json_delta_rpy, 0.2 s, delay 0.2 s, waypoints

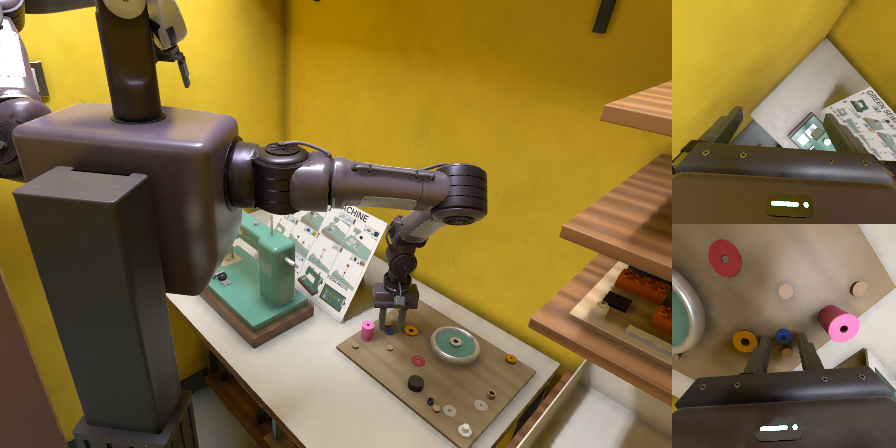R 307 -465 36, -1 0 -100, -13 99 0, 36. L 601 213 554, 39 -1 -92, -1 -100 0, 110. Base. Camera -601 -372 822, 87 7 -48, 11 -99 6

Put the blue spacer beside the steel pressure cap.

{"right": {"position": {"x": -1.2, "y": 0.2, "z": -12.1}}, "left": {"position": {"x": 0.0, "y": -0.1, "z": 0.0}, "rotation": {"roll": -0.1, "pitch": 0.5, "yaw": 0.0}}, "base": {"forward": -0.1, "left": -0.1, "turn_left": 0.0}}
